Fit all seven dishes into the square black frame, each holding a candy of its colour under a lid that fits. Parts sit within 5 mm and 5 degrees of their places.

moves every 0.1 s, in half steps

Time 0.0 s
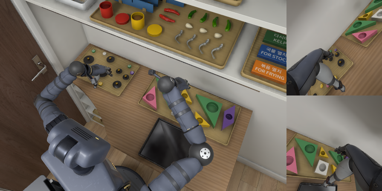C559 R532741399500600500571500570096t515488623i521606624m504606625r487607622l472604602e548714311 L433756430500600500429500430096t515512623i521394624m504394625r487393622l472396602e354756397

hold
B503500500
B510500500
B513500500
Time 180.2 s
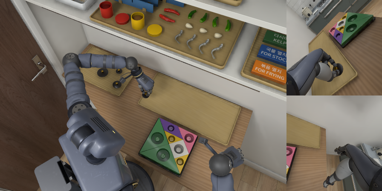C559 R578741312500600500584500554096t515488623i521606624m504606625r487607622l472604602e557720222 L495779418500600501420499560003t515467624i516441625m507456567r490458559l479460554e398720435

L574504399t501493498i501507498m500500499
L573508397t501492498i501508498m500500498r500499499l500499499
L571512399t501493498i501507498e602500512
L571516399t501492498i501508498m500499498r499499498e609500505
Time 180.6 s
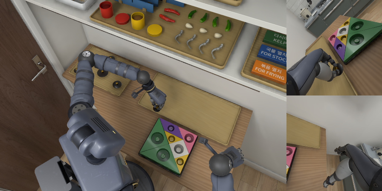C559 R578741312500600500584500554096t515488623i521606624m504606625r487607622l472604602e557720223 L511781396500600501420499560002t515466624i516441626m507456565r490458558l478459553e418721439

L571518399t501491498i501509497l500500499e615506496
L567520406t501490497i502510496m500499498r500500498e610506489
L560520415t501489497i502511496l500500499
L547516434
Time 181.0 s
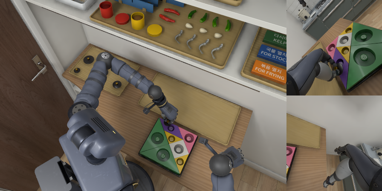C559 R578741312500600500584500554096t515488623i521606624m504606625r487607622l472604602e557720222 L525786376500600500420499560002t516466624i516442625m507455563r490458556l478459552e441722437

L531512455r500499499l500499499
L516506479t501491497i501509497
Lt501494498i501506498
L500500500t500496499i500505499m500501501r500501501l501501501
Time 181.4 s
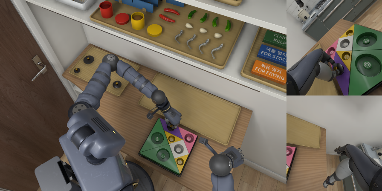C559 R578741312500600500584500554096t515488623i521606624m504606625r487607622l472604602e557720222 L529787371500600500420500560003t516466624i516442625m507455563r490457556l478458551e449724435

Lm499501502r500501502l501501502
Lm499501503r500501503l501501502
L500508500i501505498
L500518500499500501500
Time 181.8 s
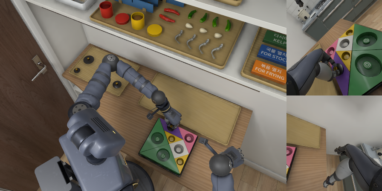C559 R578741312500600500584500554096t515488623i521606624m504606625r487607622l472604602e557720222 L529788371500600500420500560003t515467624i516442625m506456566r490458559l479459553e449724435

L501520501
L501516501
hold
L499502499
